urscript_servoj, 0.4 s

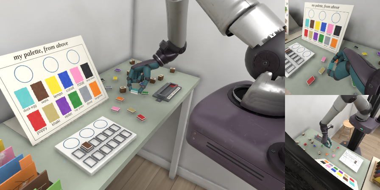R joints 1 58 -30 102 -89 -72 76, 495 -15 82, -24 50 -83, 90 43 1, 13, tips 15 27 124, 15 66 125, 7 44 70, -10 40 62, -21 39 55. Torso joints 738. Base. Camera -51 503 496, 60 -62 -50, -69 -72 6
servoj([0.0165, 1.0193, -0.5306, 1.7871, -1.5587, -1.2617, 1.3313])
rq_move(220)
set_thumb([0.015, 0.027, 0.124])
set_index([0.015, 0.066, 0.125])
set_middle([0.007, 0.044, 0.070])
set_ring([-0.010, 0.040, 0.062])
set_little([-0.021, 0.039, 0.055])
set_torso([0.738])
set_base([0.000, 0.000, 0.0000])

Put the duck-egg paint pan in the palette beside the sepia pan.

servoj([-0.2426, 0.8243, -0.4527, 2.1187, -1.2675, -1.0531, 1.2728])
rq_move(255)
set_thumb([0.017, 0.043, 0.120])
set_index([0.017, 0.050, 0.120])
set_middle([0.007, 0.044, 0.065])
set_ring([-0.010, 0.040, 0.058])
set_little([-0.021, 0.040, 0.053])
set_base([0.000, 0.000, -0.0004])
